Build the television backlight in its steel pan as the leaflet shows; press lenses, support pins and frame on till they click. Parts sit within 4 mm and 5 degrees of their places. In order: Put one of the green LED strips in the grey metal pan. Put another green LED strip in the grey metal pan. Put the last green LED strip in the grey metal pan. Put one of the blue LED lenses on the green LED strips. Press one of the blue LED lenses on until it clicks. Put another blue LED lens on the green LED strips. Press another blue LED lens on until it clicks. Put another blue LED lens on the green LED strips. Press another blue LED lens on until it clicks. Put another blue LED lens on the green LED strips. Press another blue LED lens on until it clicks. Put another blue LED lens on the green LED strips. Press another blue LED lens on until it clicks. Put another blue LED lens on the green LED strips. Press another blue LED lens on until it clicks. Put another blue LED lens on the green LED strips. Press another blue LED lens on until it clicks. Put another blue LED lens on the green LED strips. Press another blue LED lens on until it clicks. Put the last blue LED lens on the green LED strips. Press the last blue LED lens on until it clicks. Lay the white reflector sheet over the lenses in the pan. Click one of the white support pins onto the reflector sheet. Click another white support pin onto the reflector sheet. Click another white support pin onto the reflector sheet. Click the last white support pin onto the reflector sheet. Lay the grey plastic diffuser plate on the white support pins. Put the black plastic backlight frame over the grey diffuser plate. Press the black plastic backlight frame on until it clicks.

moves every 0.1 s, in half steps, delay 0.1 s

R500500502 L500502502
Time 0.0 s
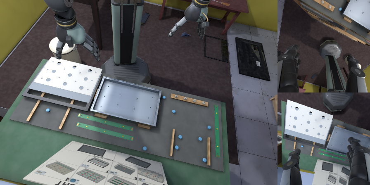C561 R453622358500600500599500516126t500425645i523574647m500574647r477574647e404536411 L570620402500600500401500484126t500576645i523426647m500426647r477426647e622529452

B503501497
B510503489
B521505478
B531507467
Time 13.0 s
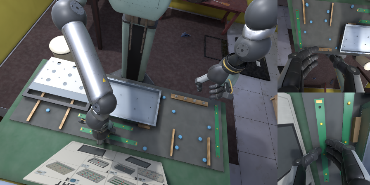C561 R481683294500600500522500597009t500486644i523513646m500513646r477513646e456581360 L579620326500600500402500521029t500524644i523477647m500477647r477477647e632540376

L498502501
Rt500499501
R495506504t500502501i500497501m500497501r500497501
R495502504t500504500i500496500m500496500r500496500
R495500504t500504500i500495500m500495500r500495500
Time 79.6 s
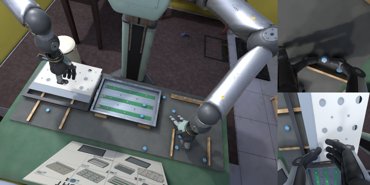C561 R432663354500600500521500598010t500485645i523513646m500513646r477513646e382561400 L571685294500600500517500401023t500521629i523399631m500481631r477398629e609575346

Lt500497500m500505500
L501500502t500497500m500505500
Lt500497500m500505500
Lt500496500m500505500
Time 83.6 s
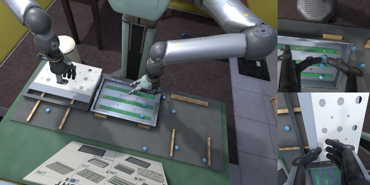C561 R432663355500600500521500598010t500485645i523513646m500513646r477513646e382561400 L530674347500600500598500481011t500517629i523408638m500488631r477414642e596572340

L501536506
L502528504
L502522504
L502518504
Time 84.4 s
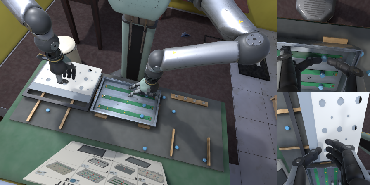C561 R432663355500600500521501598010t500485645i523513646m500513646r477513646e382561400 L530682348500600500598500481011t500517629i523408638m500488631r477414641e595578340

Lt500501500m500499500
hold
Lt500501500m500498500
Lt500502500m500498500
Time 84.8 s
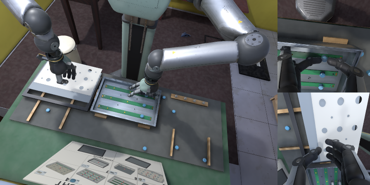C561 R432663354500600500521500598010t500485645i523513646m500513646r477513646e382561400 L530682348500600500598500481012t500518629i523408638m500488631r477413641e595578340

L501504502t500504500m500496500
Lt500507500i500496497m500492500r500496497
Li500493495m500492500r500494496
Lt500503500r500487490
Li500495496
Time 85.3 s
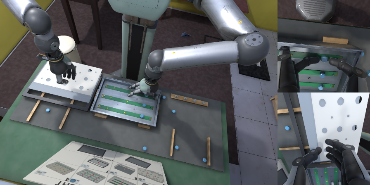C561 R432663354500600500521500598010t500485645i523513646m500513646r477513646e382561400 L530683348500600500598500481026t500523629i523404635m500480631r477409638e595578339

Lr500489491
L501498502i500496497r500495496
L496492502i500496496
L491486504
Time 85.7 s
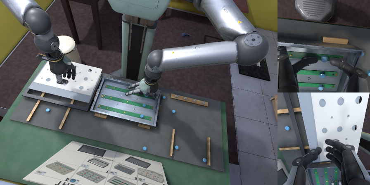C561 R432663354500600500521500598010t500485645i523513646m500513646r477513646e382561400 L530682348500600500598500481028t500524629i523401632m500478631r477398629e594578339

L483492506i500496496e484486494
L478502505i500498498
L485512505
L496518502
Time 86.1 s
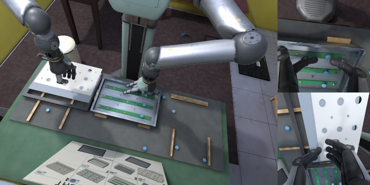C561 R432663355500600500521501598010t500485645i523513646m500513646r477513646e382560399 L526681349500600500598500481028t500524629i523401633m500478631r477398629e591576338

L501520502
L499524503i500495495
L499522503
hold
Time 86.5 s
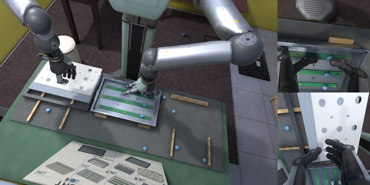C561 R432663355500600499521501598010t500485645i523513646m500513646r477513646e382560399 L526682349501600499598499482027t500523625i523402634m500478631r477398629e589578338

L497518503t500500505
Lt500501506
L497516503
L497506503t500501507
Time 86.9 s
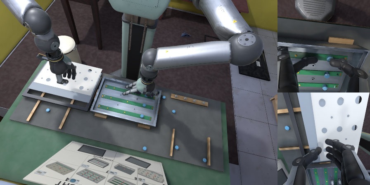C561 R432663355500600499521501598010t500485645i523513646m500513646r477513646e382560399 L526683349502600499598498481027t500523625i523402633m500478631r477398629e589578338

L497492503t500501507
L500474500t500501507
L506456493
L517452479502508504500t500500499
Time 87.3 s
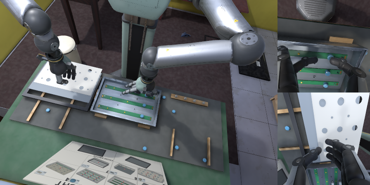C561 R432663354500600500521500598010t500485645i523513646m500513646r477513646e382560399 L526678348501600500598499481029t500525633i523402633m500478631r477398629e591574338

L525462467502518504500t500499496
L532482455503528503500
L537496446503534503500e538482516
L540502438503536503500
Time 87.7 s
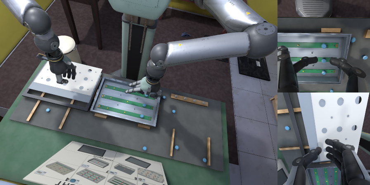C561 R432663355500600499521501598010t500485645i523513646m500513646r477513646e382560399 L530671342499600501595502469028t500524630i523402633m500478631r477398629e598571341

L543500435503536503500
L545502434503538503500
L545502434502538504500
L545502434502536504500
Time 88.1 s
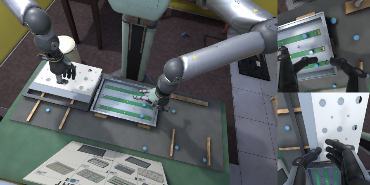C561 R432663354500600499521501598010t500485645i523513646m500513646r477513646e382561400 L539671327497600505583505444028t500523629i523402633m500478631r477398629e605569344

L544502432503536503500
L545504434503538503500
L544502432503538501500e481490491
L542502433501538502500e473490488
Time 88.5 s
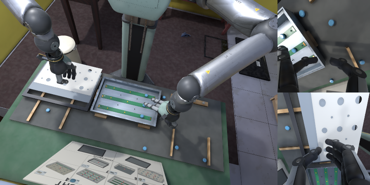C561 R432663354500600500521500598010t500485645i523513646m500513646r477513646e382561400 L550672310496599509561510421028t500524629i523402633m500478631r477398629e605567344

L542502433502536504500e468490488
L545502434503536503500e465504485
L545500434503538503500e461516482
L542502437503536503500
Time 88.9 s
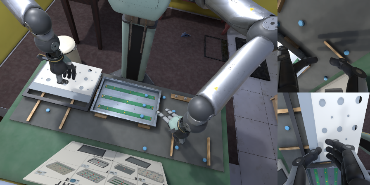C561 R432663355500600500521500598010t500485645i523513646m500513646r477513646e382561400 L558672296496599512540513409028t500524629i523402633m500478631r477398629e600567342

L541504440503534501500
L528506455501526502500
L515510476500516500500
L509510491
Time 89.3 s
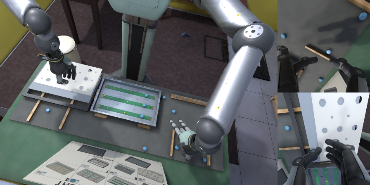C561 R432663354500600500521500598010t500485645i523513646m500513646r477513646e382560400 L566673283497599516515516402028t500524629i523402633m500478631r477398629e588571338

L502504499498502501500
hold
hold
L499508503499506498500e491512495
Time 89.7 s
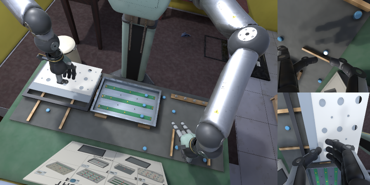C561 R432663355500600500521500598010t500485645i523513646m500513646r477513646e382560400 L567673282497599516513516402028t500524629i523402633m500478631r477398629e588571338

L495518502499514498500e482522495
L493528503500518500500e480528494
L495534504500518500500e480528494
L495538504500512500500
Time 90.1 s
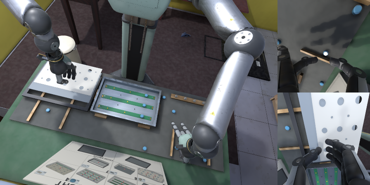C561 R432663354500600500521500598010t500485645i523513646m500513646r477513646e382561400 L566677282499599515505515401028t500524629i523402633m500478631r477398629e586575337

L499538503
L502534504
L502526504
hold
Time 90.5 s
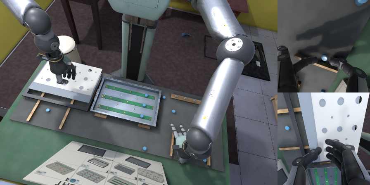C561 R432663354500600500521500598010t500485645i523513646m500513646r477513646e382561400 L566685282500599516500516401028t500524629i523402633m500478631r477398629e583580337

L500504504
L500504504
Lt500501501
L500504504500500500500t500500501m500502500
L500500504493500499500t500497501m500505500
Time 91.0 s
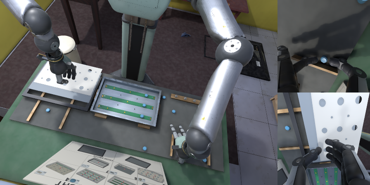C561 R432663354500600500521500598010t500485645i523513646m500513646r477513646e382561400 L566686282500599515500515401027t500523628i523402633m500478631r477398629e584581337

L501496506485500500500t500496501m500505500
L502496505480500500500m500505500
L502498504480500500500t500496500m500505500
L499498503487500501500m500505500
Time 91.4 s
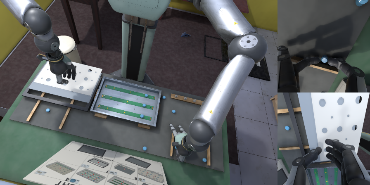C561 R432663355500600500521500598010t500485645i523513646m500513646r477513646e382561400 L566685282500600502500502400017t500519629i523402633m500484631r477398629e595577340

Lt500497500m500505500
Lt500496500m500505500
Lt500496500m500505500
Lt500500499i500496496m500502499
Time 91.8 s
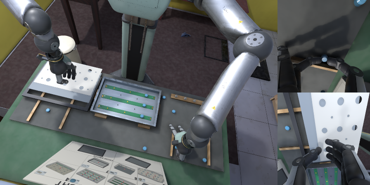C561 R432663354500600500521500598010t500485645i523513646m500513646r477513646e382561400 L565685282500600500500500400011t500517630i523402633m500488631r477398629e597577340

Lt500498497i500498498m500506496r500503503
Li500502501r500506505
Lt500496498i500503503m500506497r500506505
Lt500495498i500503502r500506505
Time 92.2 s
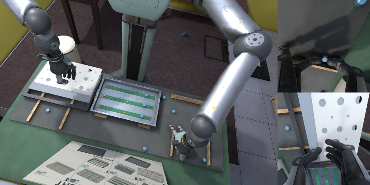C561 R432663354500600500521500598010t500485645i523513646m500513646r477513646e382561400 L566685282500600500500500400011t500518629i523406637m500489630r477402633e597577340

Li500502501r500506505
L499498503r500506505
L499480503i500505503r500503502
L499456503t500496498i500506504r500502501
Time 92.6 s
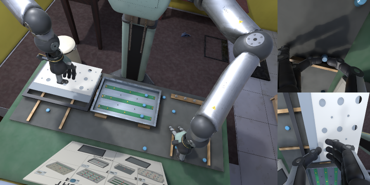C561 R432663354500600500521500598010t500485645i523513646m500513646r477513646e382561400 L565684282500600500500500400011t500517629i523408638m500488631r477408638e597577340

L490432507i500506504
L479422516500498500500
L461444526500486500500
L446478535500472500500
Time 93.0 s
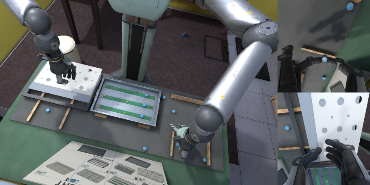C561 R432663355500600500521501598010t500485645i523513646m500513646r477513646e382561400 L561669285500600500504500400011t500517629i523414642m500488631r477413641e600568342

L430498545500466500500
L420502551500464500500
L417502555500464500500
L415502556500464500500
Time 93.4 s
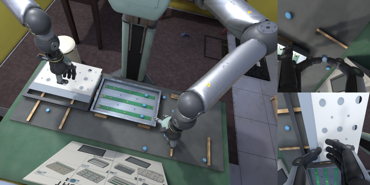C561 R432663354500600500521500598010t500485645i523513646m500513646r477513646e382561400 L547669294500600500528499404011t500517629i523415642m500488631r477414642e598569341

L414502557500464500500e457498487
L415504556501466502500e448492486
L416502553501466502500e446498487
L416502553501464502500e442494489
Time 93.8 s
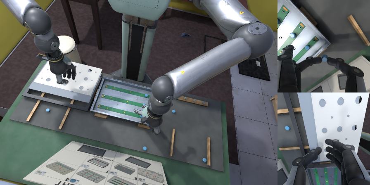C561 R432663354500600500521501598010t500485645i523513646m500513646r477513646e382560400 L525669308500600500555500416011t500517629i523415642m500488631r477414642e587570338

L417502555500464500500e434490490
L419500554500464500500e437502491
L427502548499466503500e445510494
L439508541499468503500e448502497
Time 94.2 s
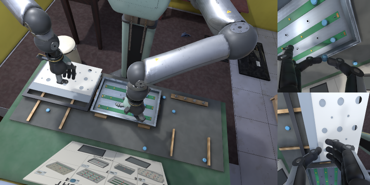C561 R432663354500600499521501598010t500485645i523513646m500513646r477513646e382561400 L510669318500600500573500432011t500517629i523415642m500488631r477414642e576569336

L460520527500480500500e455498498
L475530518e462504499
L491524509e482510499
hold
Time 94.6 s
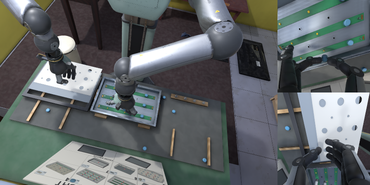C561 R432663355500600500521500598010t500485645i523513646m500513646r477513646e382561400 L501673323501600500581499441011t500517629i523415642m500488631r477414642e567570336

L503500501
hold
hold
hold
hold
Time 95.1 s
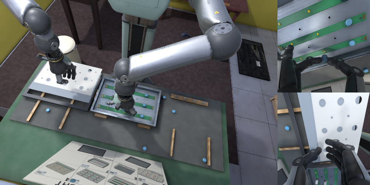C561 R432663355500600500521500598010t500485645i523513646m500513646r477513646e382561400 L501674323500600500581500441011t500517629i523415642m500488631r477414642e566571336

L504500500
hold
hold
hold
L502520504
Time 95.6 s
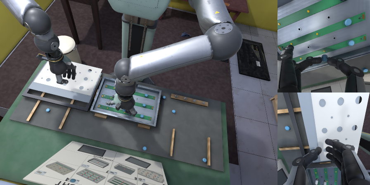C561 R432663354500600500521500598010t500485645i523513646m500513646r477513646e382561400 L502674323500600500581500441011t500517629i523415642m500488631r477414642e567570336

L504536505
L504534505
L502526504
L502520504
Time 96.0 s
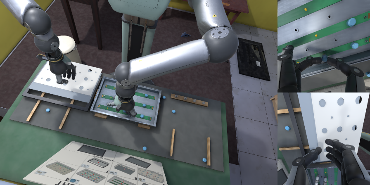C561 R432663354500600500521500598010t500485645i523513646m500513646r477513646e382561400 L502679323500600500581500441011t500517629i523415642m500488631r477414642e566574336

L503518503
hold
hold
hold
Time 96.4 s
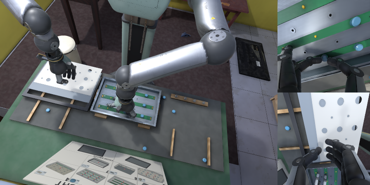C561 R432663355500600499521501598010t500485645i523513646m500513646r477513646e382561400 L502682323500600500581501441011t500517629i523413641m500488631r477413641e566576335

Lt500498499i500501500m500503499r500499500
Lt500500499i500501500m500501500
Lt500501500i500500501m500499500
Li500501501r500502501
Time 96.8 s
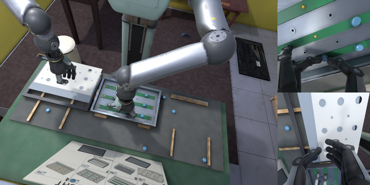C561 R432663355500600500521500598010t500485645i523513646m500513646r477513646e382561400 L502682323499600501581501441011t500517629i523413641m500488631r477413641e567576335

L501504502t500502500i500501501m500498500
Lt500502500i500499500m500497500r500499500
Lt500505500i500498499m500494500
Lt500507500i500496497m500491500r500494496
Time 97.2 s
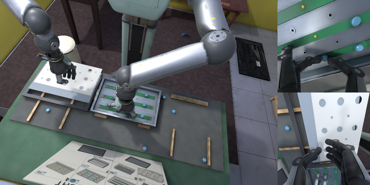C561 R432663355500600500521500598010t500485645i523513646m500513646r477513646e382561400 L502682323499600501581501441015t500519629i523412641m500486631r477412641e566576335

Lt500505500i500489491r500493495
Lt500502500i500488490r500486489
Li500486488r500491493
Li500493495r500493494
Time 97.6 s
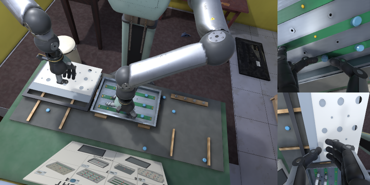C561 R432663354500600500521500598010t500485645i523513646m500513646r477513646e382561400 L502682323500600500581500441028t500524629i523400631m500478631r477401633e566576335

L500496504r500496497
L496486506
L491486509i500501501
L484496514
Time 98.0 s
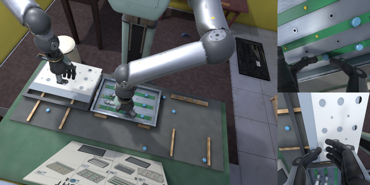C561 R432663354500600500521500598010t500485645i523513646m500513646r477513646e382561400 L501680324500600500581500441028t500524629i523397628m500478631r477399630e566575336

L484508514r500499499
L493516508
L500518504
L502522504
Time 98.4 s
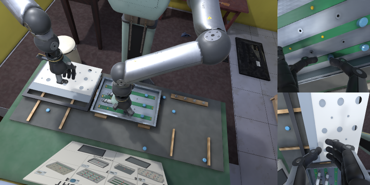C561 R432663355500600499521500598010t500485645i523513646m500513646r477513646e382561400 L498681326501600500581499441028t500523628i523397629m500478631r477398629e563576336

L502524504
Lt500501503
hold
Lt500502505
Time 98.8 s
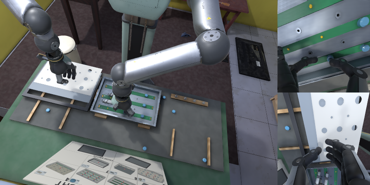C561 R432663355500600499521501598010t500485645i523513646m500513646r477513646e382561399 L499682326501600499581498441027t500523625i523397629m500478631r477397629e562577336

hold
L500512504t500502506
L500500504t500502507
L502482505t500503507e509484500
L508462503e513466501
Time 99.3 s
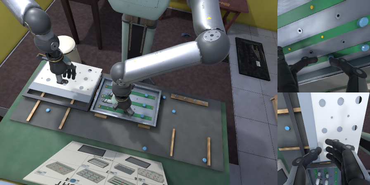C561 R432663354500600500521500598010t500485645i523513646m500513646r477513646e382561400 L499681326501600499581499441029t500524631i523397629m500478631r477397629e563575336

L521450504501492502500t500500501
L537458503501480502500t500499497
L554476504500468500500
L564490502500458500500t500499497
